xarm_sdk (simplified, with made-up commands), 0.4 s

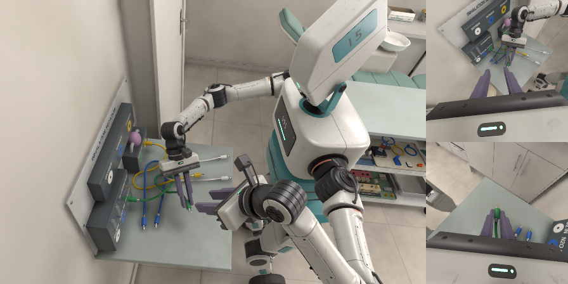R 458 144 118, -21 58 -79, 94 35 1, 16. L 413 287 374, 44 -45 -78, -72 -70 0, 40. Base. Camera 481 648 996, -11 -66 -74, -99 6 10
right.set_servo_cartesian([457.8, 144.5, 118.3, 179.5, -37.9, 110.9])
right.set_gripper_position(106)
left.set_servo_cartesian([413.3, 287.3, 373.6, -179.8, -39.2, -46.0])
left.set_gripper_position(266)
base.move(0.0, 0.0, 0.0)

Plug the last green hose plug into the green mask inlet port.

right.set_servo_cartesian([478.8, 106.2, 137.2, 180.6, -39.4, 93.3])
right.set_gripper_position(3)
left.set_servo_cartesian([413.4, 287.3, 373.6, -179.8, -39.1, -46.0])
